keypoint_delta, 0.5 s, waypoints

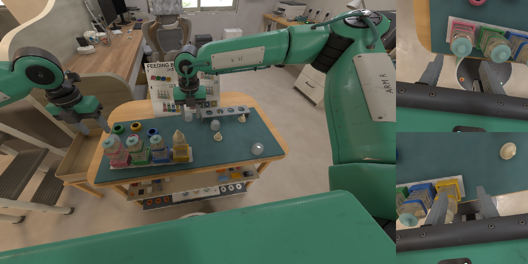R -29 371 401, 0 100 -2, 99 0 12, 48. L -346 341 295, 0 100 0, 99 0 11, 60. Base. Camera 1278, 0 76 64, 100 0 0

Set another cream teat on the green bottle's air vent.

R590562660504500484503499487 L500500500500500499500500499 B500500500
